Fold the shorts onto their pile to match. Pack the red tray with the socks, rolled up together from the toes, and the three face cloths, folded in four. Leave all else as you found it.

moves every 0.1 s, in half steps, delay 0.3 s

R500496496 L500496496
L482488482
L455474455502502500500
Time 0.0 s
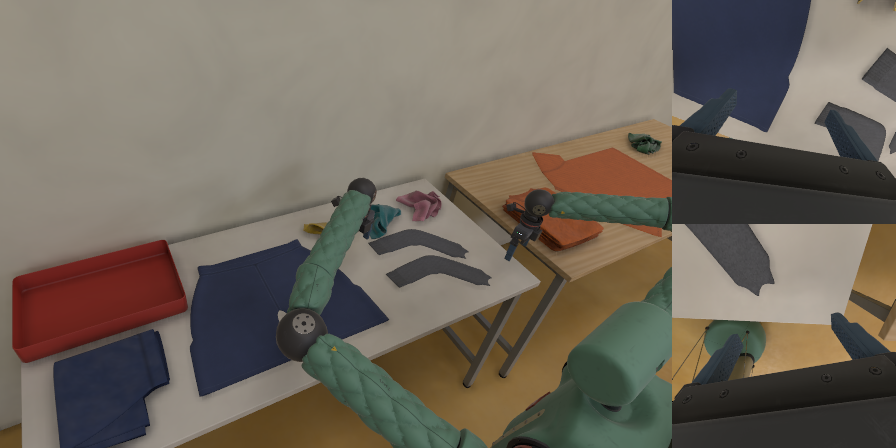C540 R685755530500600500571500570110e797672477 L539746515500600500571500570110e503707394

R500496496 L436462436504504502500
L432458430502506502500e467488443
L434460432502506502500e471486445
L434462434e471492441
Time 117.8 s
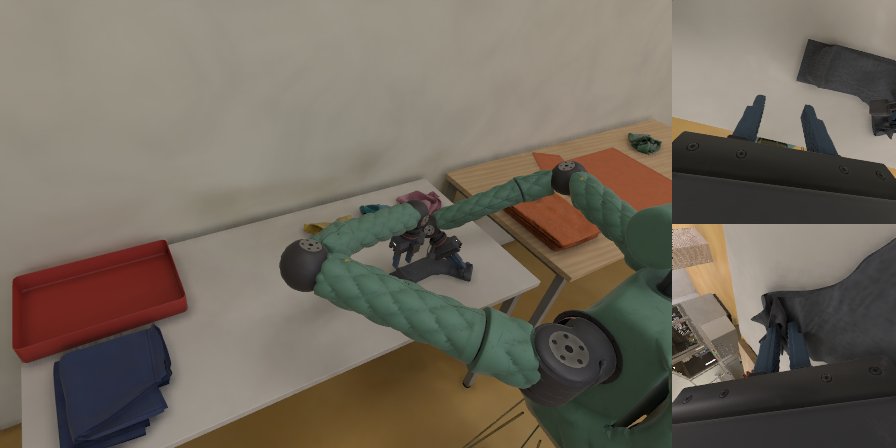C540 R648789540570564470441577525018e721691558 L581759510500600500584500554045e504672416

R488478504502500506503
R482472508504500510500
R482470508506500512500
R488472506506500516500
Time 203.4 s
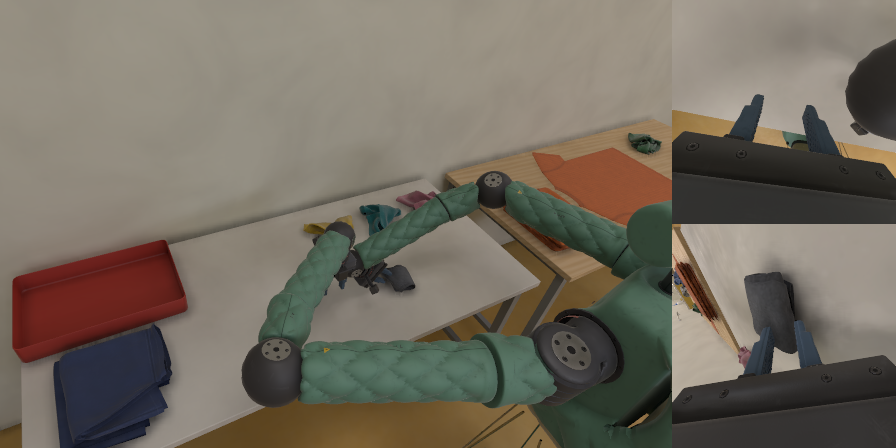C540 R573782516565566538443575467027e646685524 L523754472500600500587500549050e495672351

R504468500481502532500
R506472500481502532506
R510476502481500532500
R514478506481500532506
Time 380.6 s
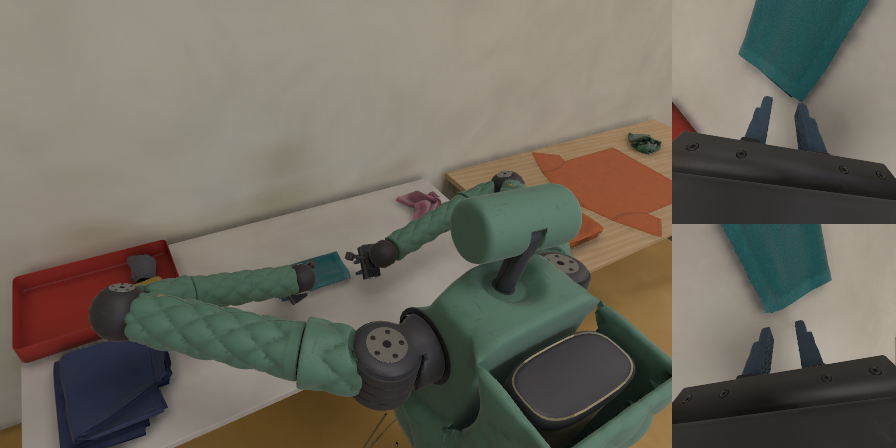C540 R546778522474584548478447582029e669702552 L482780490473584547563553443029e410686387

R535478535484530500504 L498494506493468480500e504498516
R541478541484530500500 L496494506492468482500
R547478545484530500500 L494494506492466482500
R551478551484530500500 L492492510492468482500
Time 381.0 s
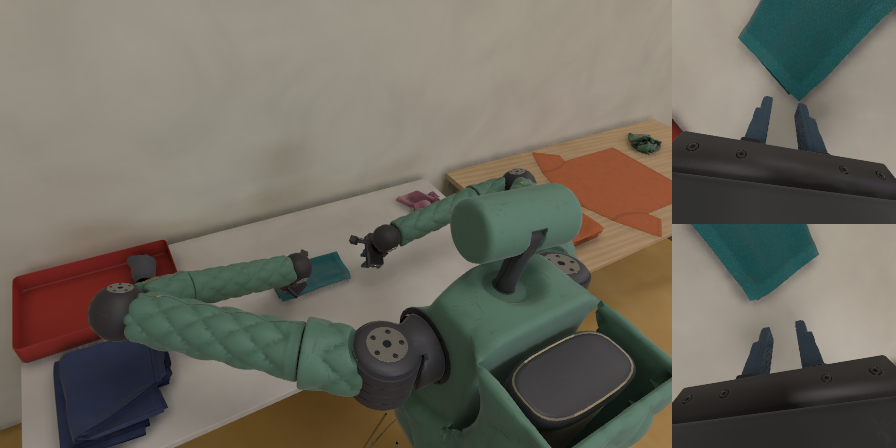C540 R552774527481590540494458591032e677698551 L482778490477590537581539455030e410685387

R555478555484530500500e554486485 L490494512492468482500
R558478562484530500500e556480485 L488494512492468482500
R562478568484530500503 L486494514492466482503
R566482570484530500500 L484496516492468482500e504504514
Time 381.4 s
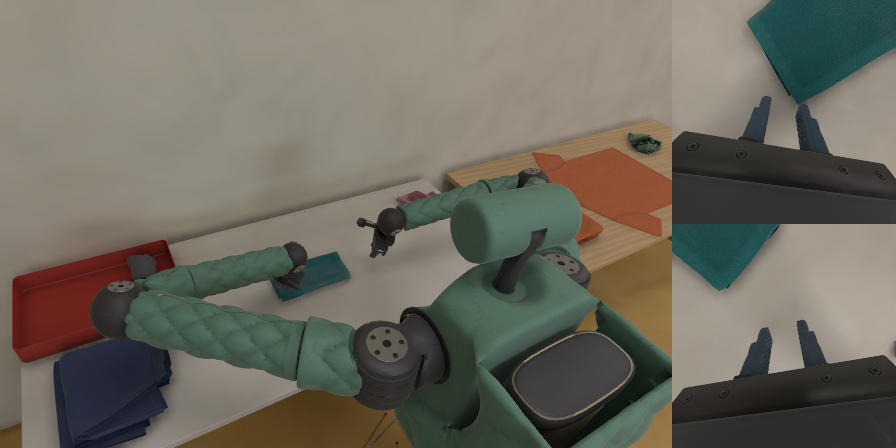C540 R561769537489594533514469594033e687696548 L480777492482595527593525474032e410685388

R568478576484530502500 L484494518492468482500
R570480580486530502500 L484496518492468482500
R570484578486528500500 L484498518492470482500
R570482580486526500500 L481494520492470482500
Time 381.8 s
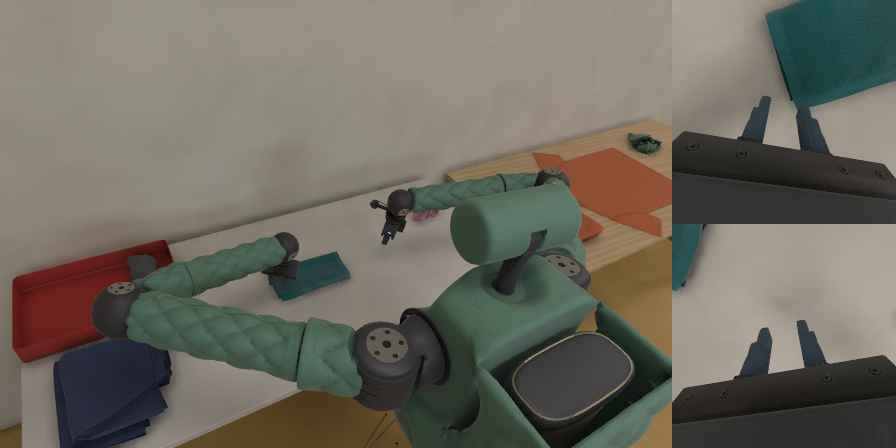C540 R574766550495597523534480592033e701692544 L477777496490598518599511496035e410686389

R570482582486526500500e530492485 L479496519492472482500
R570484582488526500500e522488489 L481496520494472484500
R568484582488526500500 L481498520494474486500
R570486582488524500500 L482498518494474486500
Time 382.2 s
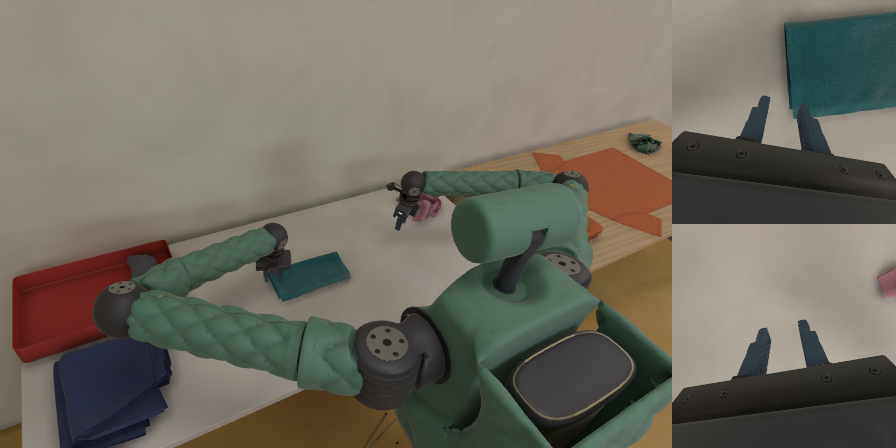C540 R588762567498599513553490584036e713690538 L474777500500599511598498518035e410687389

R562486576488522500500 L482496518494476486500
R541490547 L488496510496484492500
R516494516
hold
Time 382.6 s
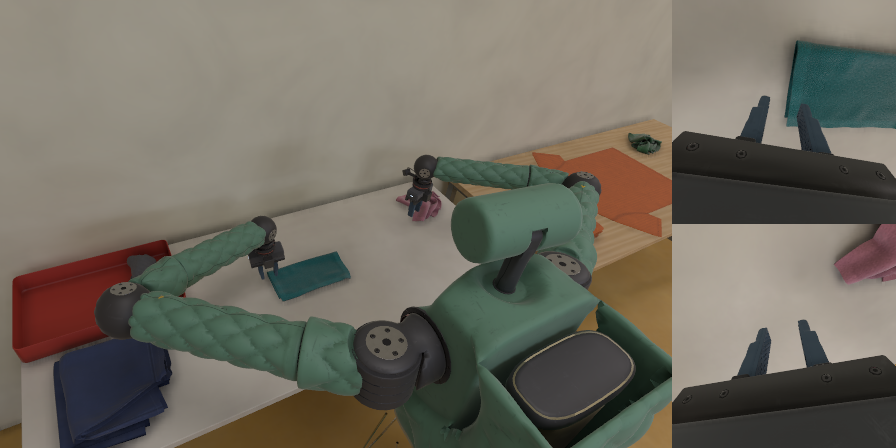C540 R603760585500600503567498574036e719688535 L470776504509599507592489537035e411689390

L498498496
hold
R498496498500502500500
L498498498
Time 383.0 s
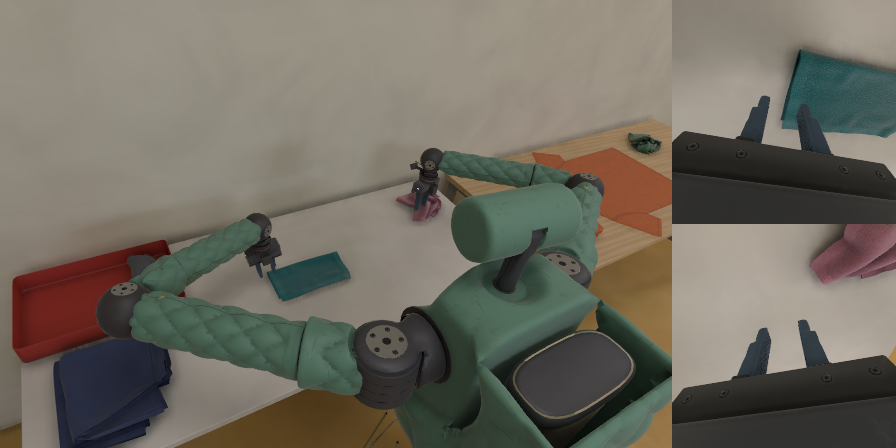C540 R608759591500600500571500570036e721688534 L468776506512599506589487544035e411689390

L498498496
L498498496
hold
hold
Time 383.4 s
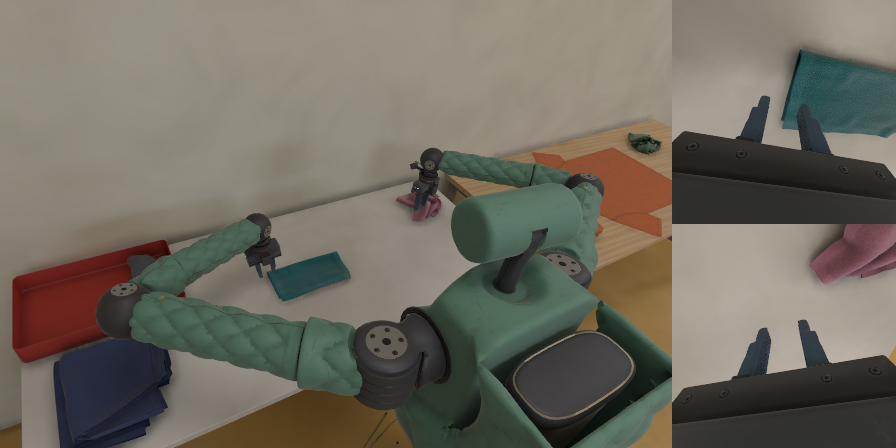C540 R608759591500600500572500569036e721688534 L468776506512599506589487544035e411689390

L510516500e505508522
L518534502e507516528
L524542505e509522532
L522540505e509522530
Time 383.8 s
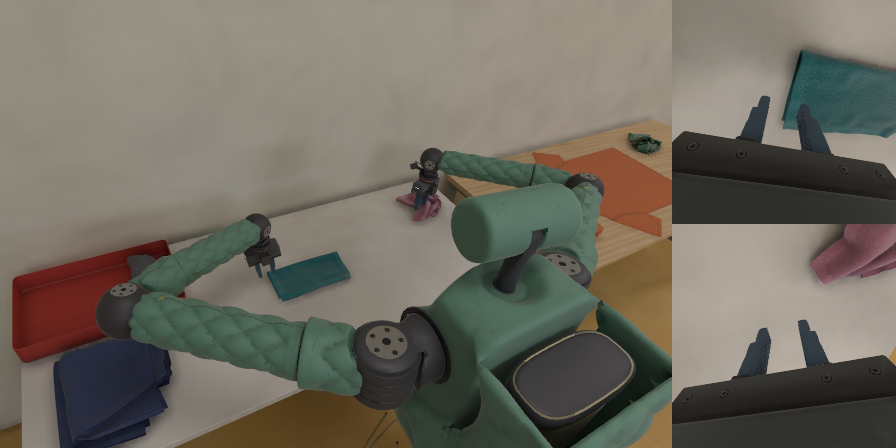C540 R608759591500600500572500569036e721688534 L468777506512599506589487544035e411689390

L524540503
L522538503
L514528500
L504518498
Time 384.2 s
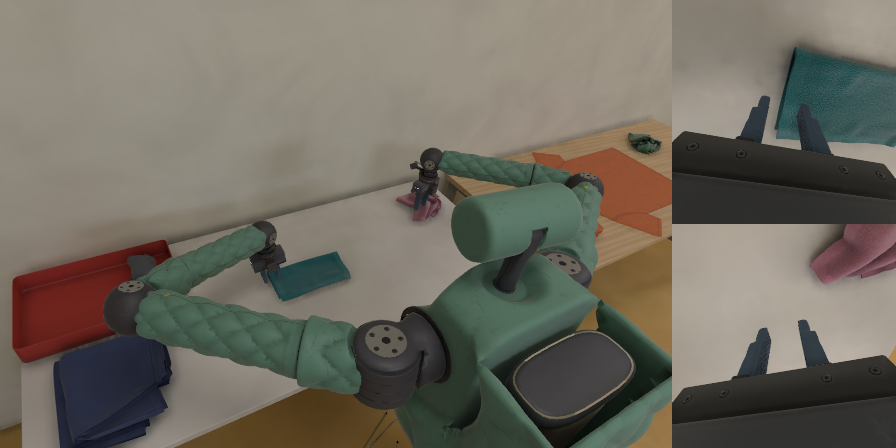C540 R608759591500600500572500569036e721688534 L473786507512599506589487544035e412692395

L500512498
L500512498502500498497
L502506500
L502502500500498500493
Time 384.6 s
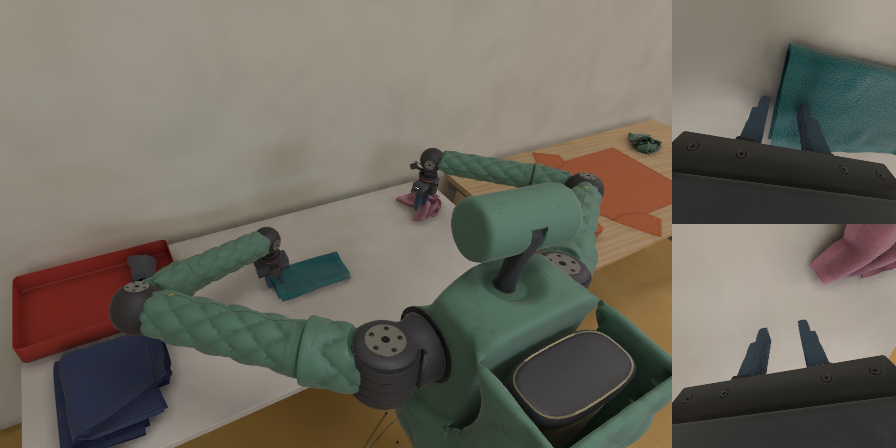C540 R608759591500600500572500569036e721688534 L475791507512599506589487544035e413695397

L504500500
L506500500500500500492
L506500500
L506502500500500500495
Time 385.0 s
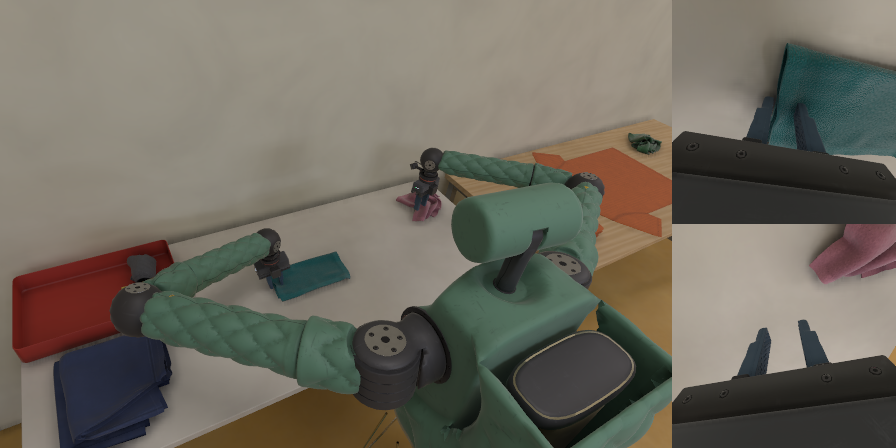C540 R608759591500600500572500569036e721688534 L476793508513599506588486545027e413697398

L506500500
L504502500500500500494
L504502500
L504502500500500500494
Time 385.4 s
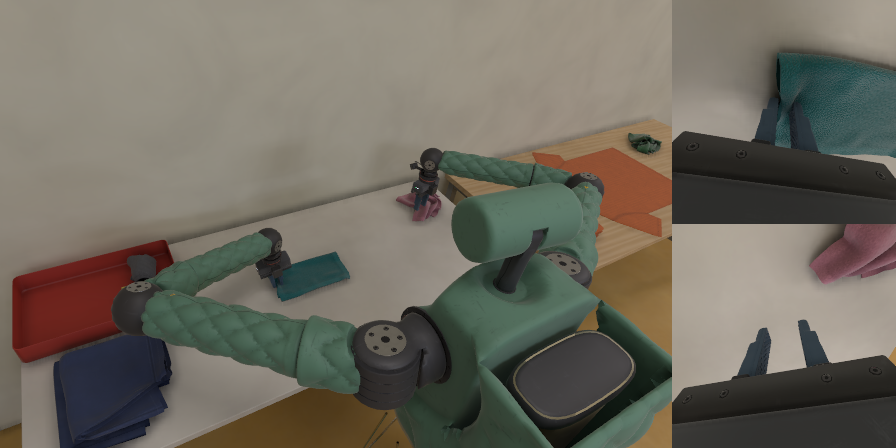C540 R608759591500600500572500569036e721688534 L477793508513599506588486544016e414697398

L506502500500500500495
L506502500
hold
hold
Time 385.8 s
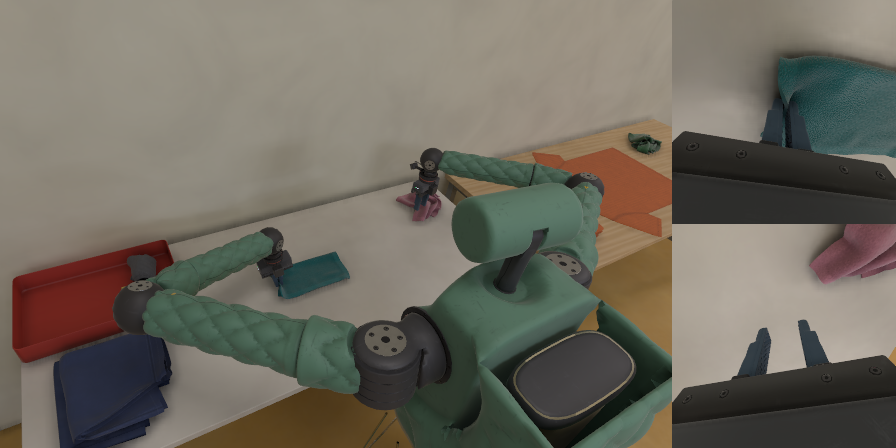C540 R608759591500600500572500569036e721688534 L478792509513599506588486544006e414697399

hold
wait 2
R508502508500504500500 L504476498502500496500
R515506520500506500500 L508450500506500490500e496488492
R519508525500508500500 L512434504508500486490e494482488
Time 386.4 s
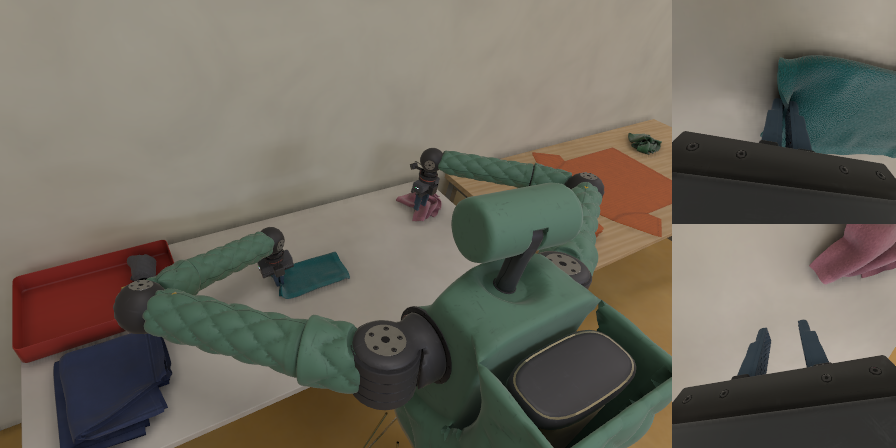C540 R608759591500600500572500569036e721688534 L478792509513599506588486544006e414697400

R519508525500510500500 L518434506506500488500
R519508525502510500500 L526436511500500498500
R519508525502510500500 L532440515496500506500
R521508527500510500500e488500508 L542446519494500510500
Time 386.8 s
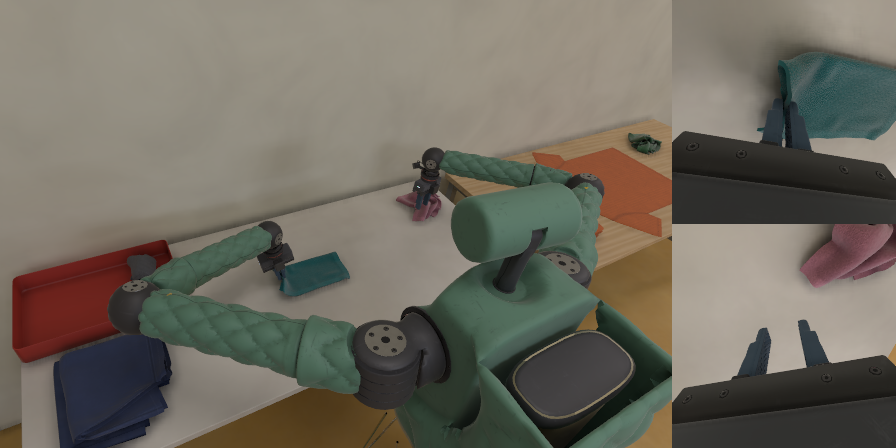C540 R611761596500600500575500566036e721688534 L480783510519598510587478544006e413694397

R519508527500510500500 L547452521494500514500e522474573
R519506525500510498500 L555462523491500520500e534466595
R517508520500508498500 L559466528487500524500
R512504512502506500500 L563474532485500528500
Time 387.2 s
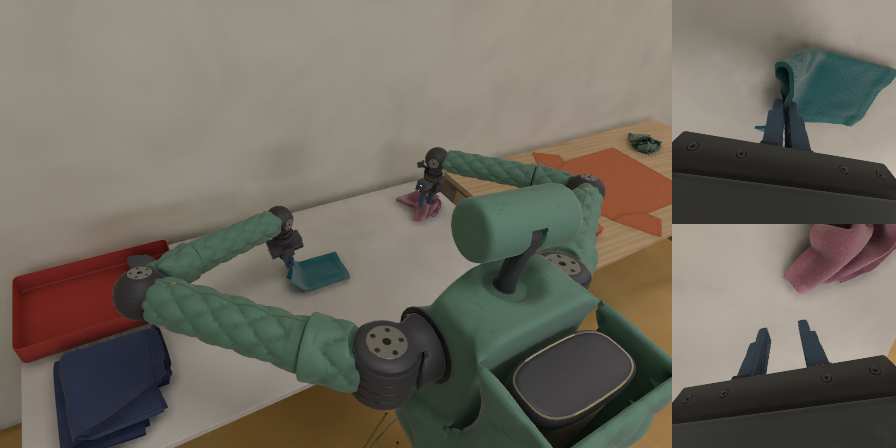C540 R616763602500600500580501560036e722688533 L488771514515599507588483544005e414689403

L567482532485500530500
L565494530485500530500
R498494496e484506510 L565504530483500532500e585484628
Re484508510 L561514528483500532500e593488624
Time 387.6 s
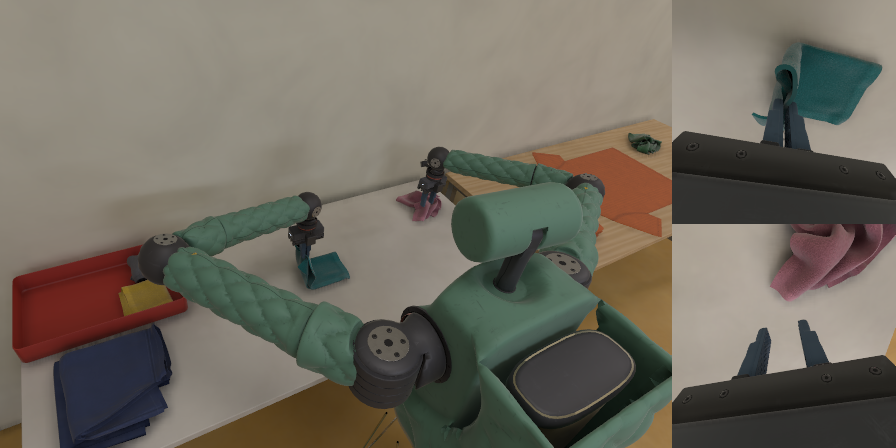C540 R619765606500600500583500556036e721688533 L501766520497600499589503545005e422682423

L557518527485502532500
L546522519487502528500
L536520515489500524500
L530524511489500524500
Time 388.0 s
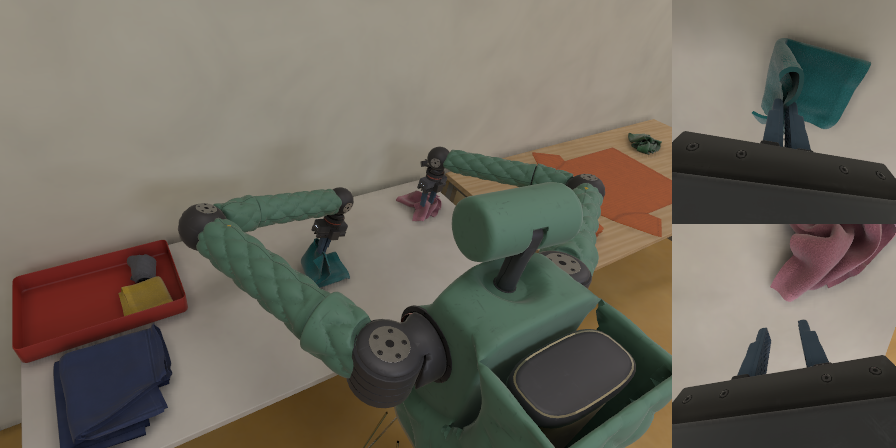C540 R619765606500600500583500556036e722688533 L514768527475596487586528543004e438677447

L526526511489500522500
L526530511489500522500
L526532513489500522500
L526534511492500518500e573524552
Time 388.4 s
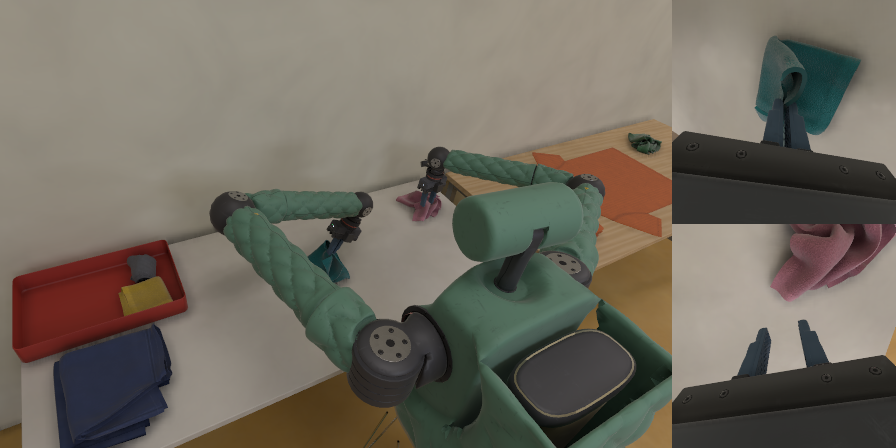C540 R619765606500600500583500556036e722688533 L522773531459589479579546540004e453678462

L524536511494500514500
L524542509496500512500
L522542507496502510500
L514524504498502506500
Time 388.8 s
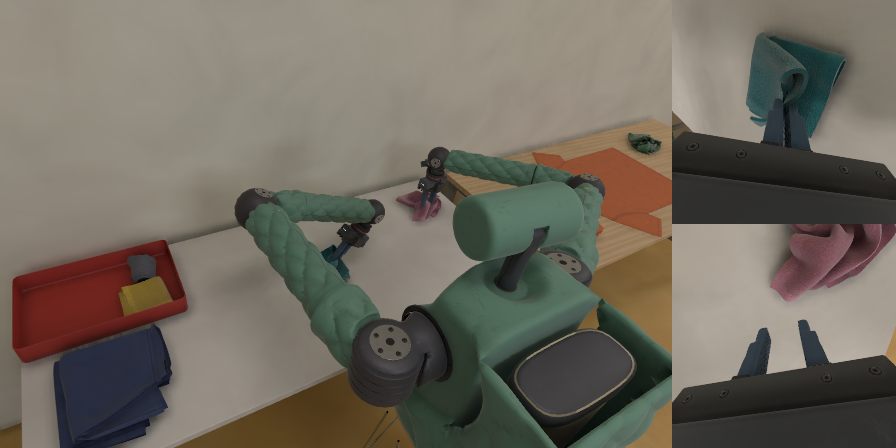C540 R619765606500600500583500556036e722688533 L527780534447581473572559536004e466682473

L504506500
hold
hold
hold
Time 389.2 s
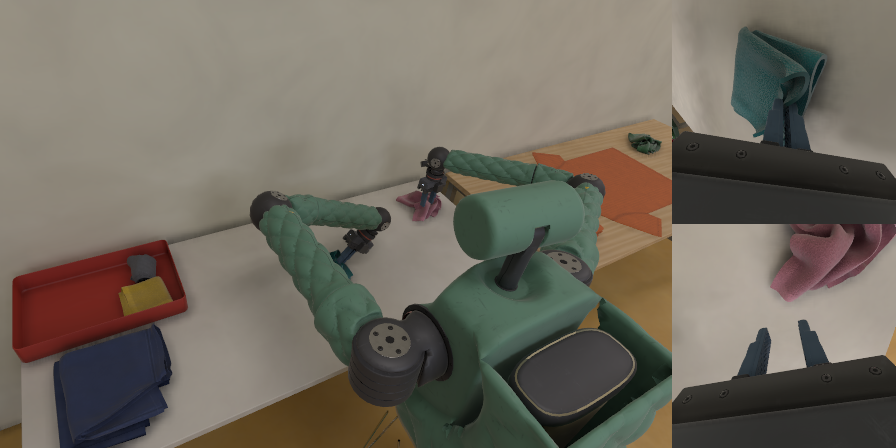C540 R619765606500600500583500556036e721688533 L531787536442577471569564534004e475687478

L500498498
hold
R498496496
hold
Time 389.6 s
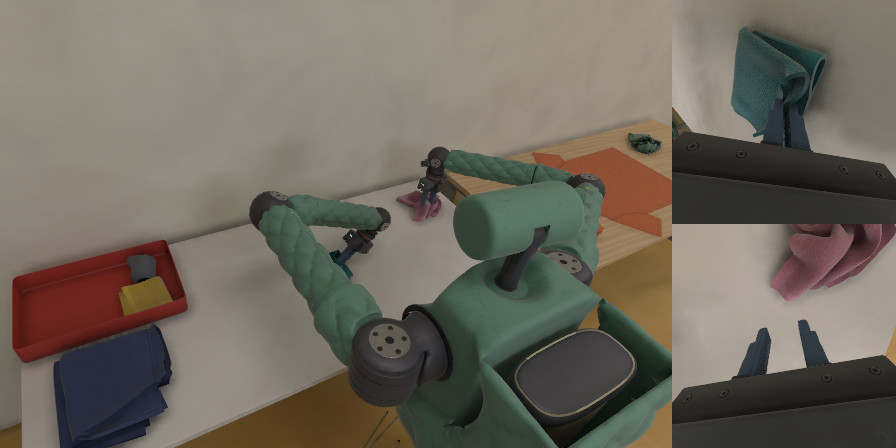C540 R619765606500600500583500556036e721688533 L531787535443577472569564534004e475687478

hold
hold
L498496496500500500510
L496496496500500500513
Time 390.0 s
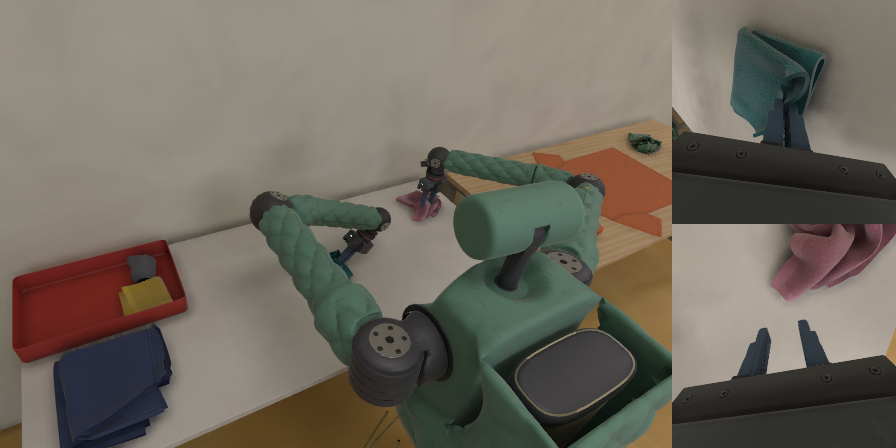C540 R618765606500600500583500556036e721688533 L531788535443577472569564534004e475687478

L494494496
L494494496500500502513
L494492494
L498490496
L508490502
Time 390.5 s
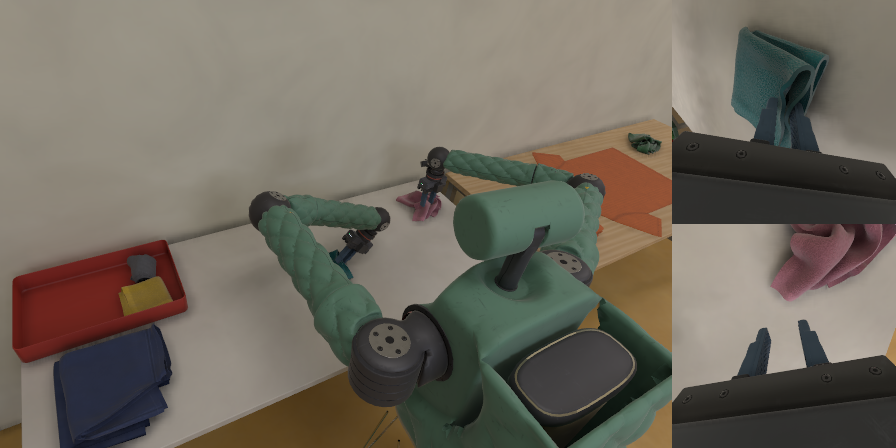C540 R618765606500600500583500556036e721688533 L530787535443577472569564534017e475687478

L522492509
L528494511
L530494513500500500503
L530494513e539508521
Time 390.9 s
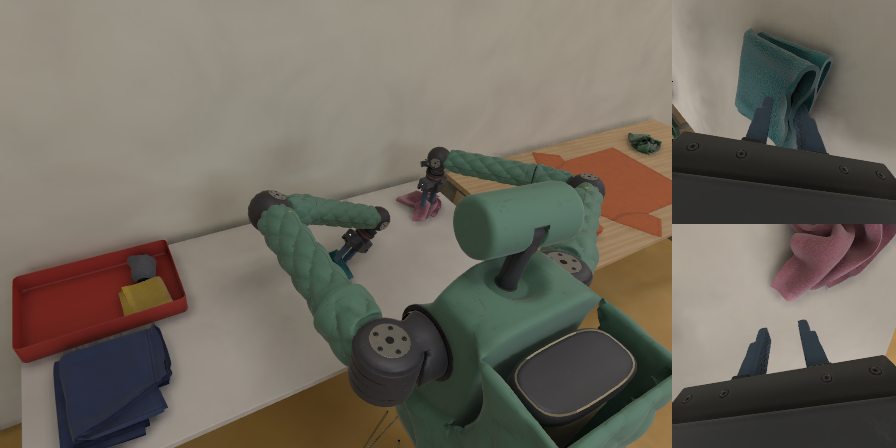C540 R618765606500600500583500556036e721688533 L530786535442577472568564534028e475686478

L528492511500500498503e539490521
L518488506504500490500e518486510
L508484504508500482504
L500482500513500478500
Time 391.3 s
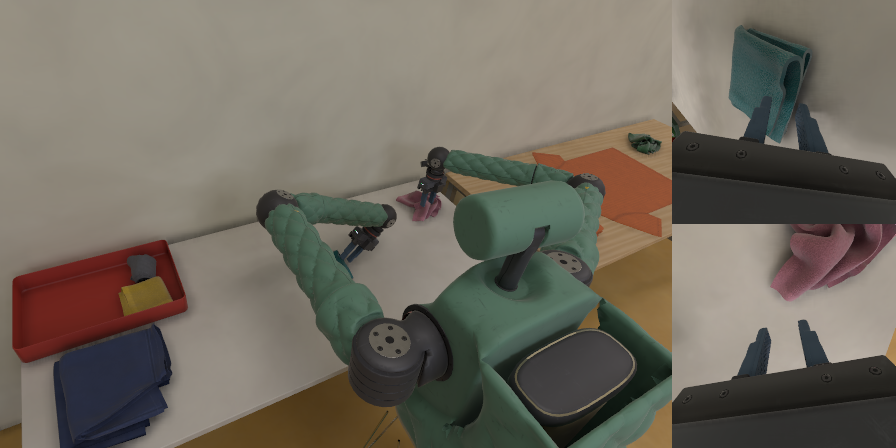C540 R619765606500600500583500556036e721688533 L536785538442576471568564534031e480687481

L500484498513500478503
L502482500511500478500
L504484500511500478504
L504484500511500478500
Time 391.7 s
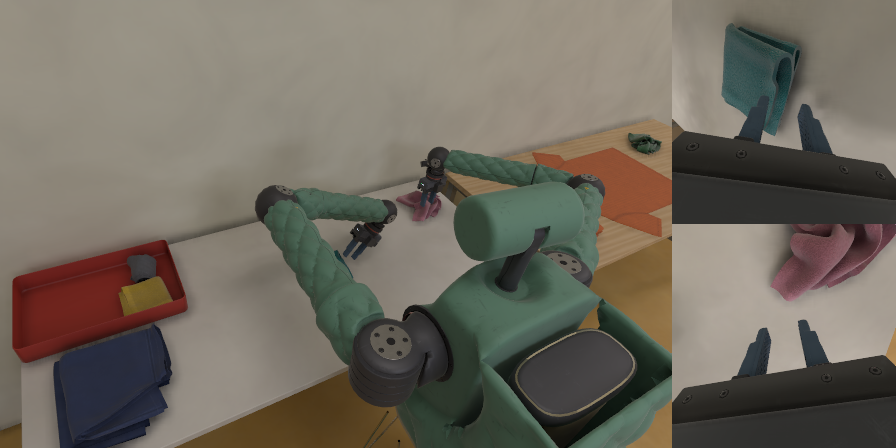C540 R618765606500600500583500556036e721688533 L539783540450583475575555537037e477684479

L502484500511498480500
L502488498506500488500
hold
L500496498500500498500
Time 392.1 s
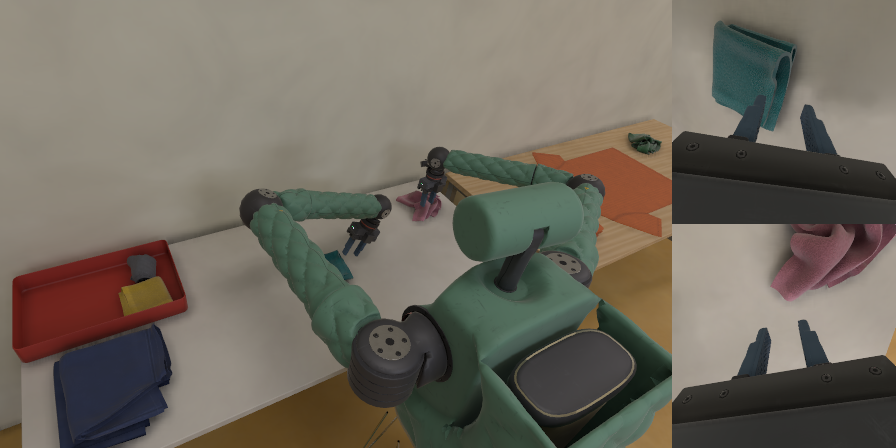C540 R619765606500600500583500556036e722688533 L540780540464592482582540541044e468684474

hold
L496500496
L484518488504502494500e486514490
L473534479508504486500
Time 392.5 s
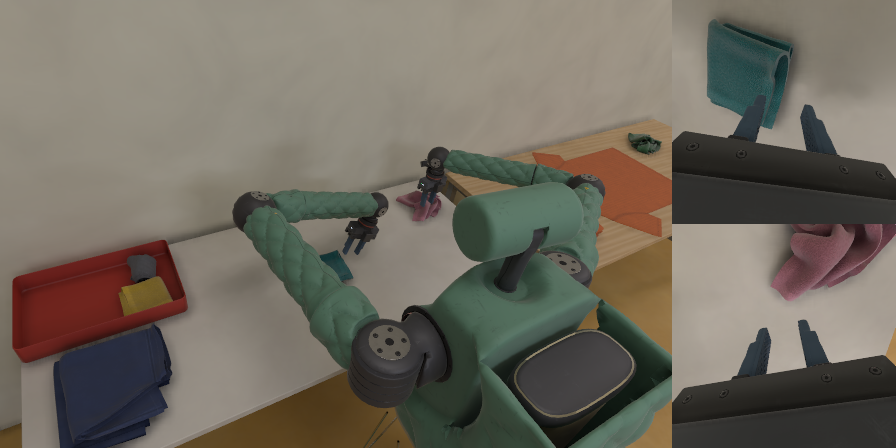C540 R618765606500600500583500556036e722688533 L540779540469594485584534542044e465684472

L465544475508504482500
L467540475508504484500
L478534483506502490500
L494520494
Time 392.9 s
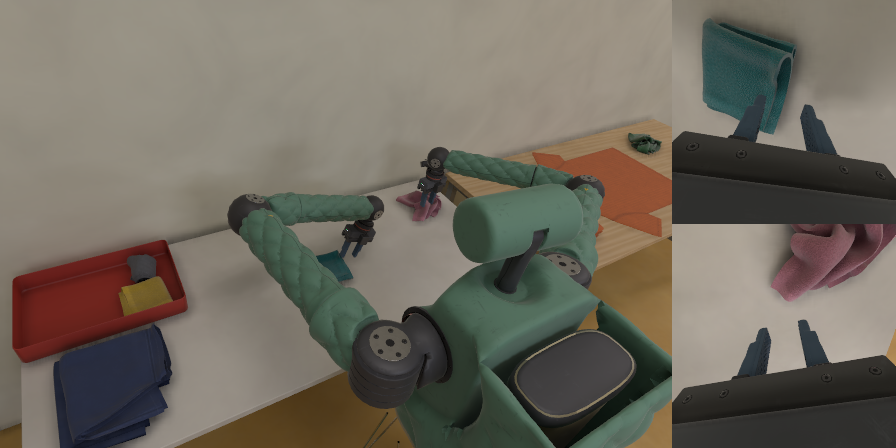C540 R618766606500600500583500556036e721689533 L537783539474596487586529541044e460686468

L502516498
L502514498500500500494
L496508496498500500500
L492504494498500502487
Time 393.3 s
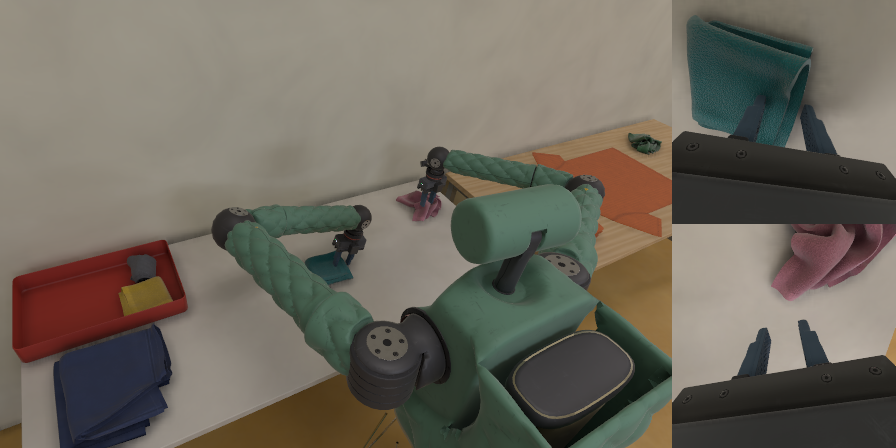C540 R618765605500600500583500556036e722689533 L533790536481598492589521541044e454691462

L490502492498500506500
L492502494498500508490e518498514
L492502494496500508500
L492502494496500508494
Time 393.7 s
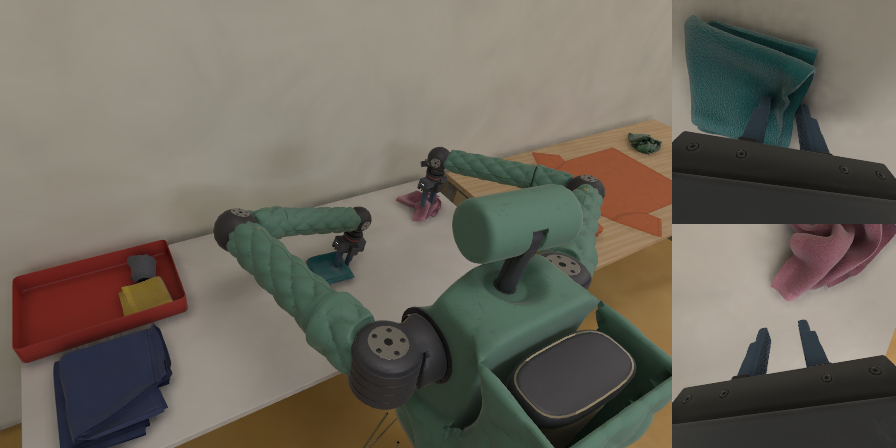C540 R618765606500600500583500556036e722689533 L532792536480598491589522541032e454692463

L492504494496500508500
L492502494496500508493
L490502494496500510500
L492502494496500508492
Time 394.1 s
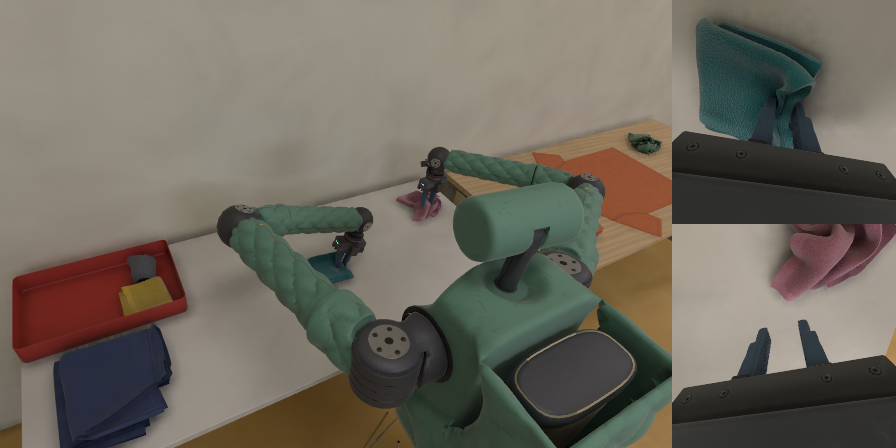C540 R619765606500600500583500556036e721688533 L531792535474596488587528540020e456690465

L492500494498500506492
L494502494498500504494
L496502494498500504494
L498502496500500502495
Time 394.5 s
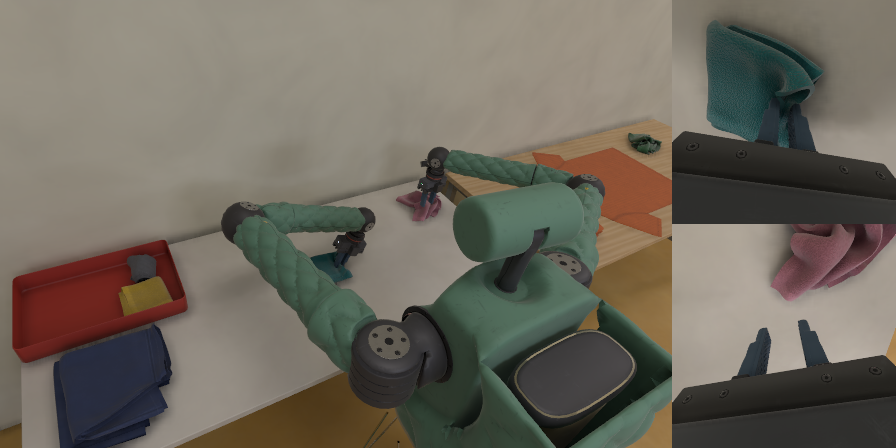C540 R618765606500600500583500556036e721688534 L530791534468594485585535539012e459689467

L498502496500500500495
L498502496500500498495
hold
hold
